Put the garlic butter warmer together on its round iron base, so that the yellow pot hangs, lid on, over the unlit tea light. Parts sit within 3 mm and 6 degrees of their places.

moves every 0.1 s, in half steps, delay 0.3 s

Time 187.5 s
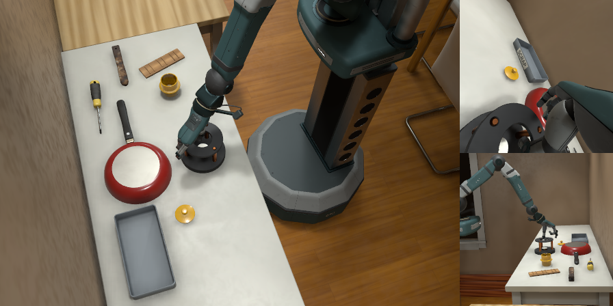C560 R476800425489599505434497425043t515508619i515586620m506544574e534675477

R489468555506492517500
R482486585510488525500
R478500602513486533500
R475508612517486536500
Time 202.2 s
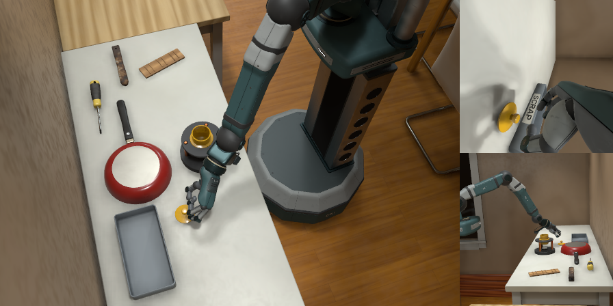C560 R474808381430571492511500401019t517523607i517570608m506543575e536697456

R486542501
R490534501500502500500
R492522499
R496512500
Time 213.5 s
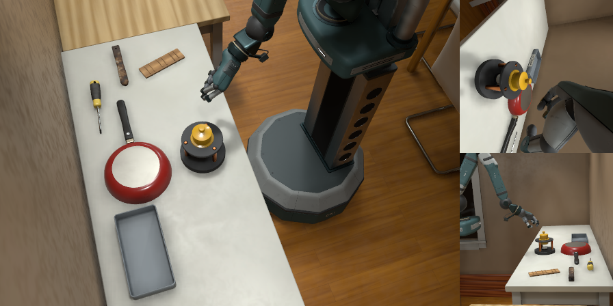C560 R486776460434574517475500403020t517523607i517572608m506544574e552653499

done
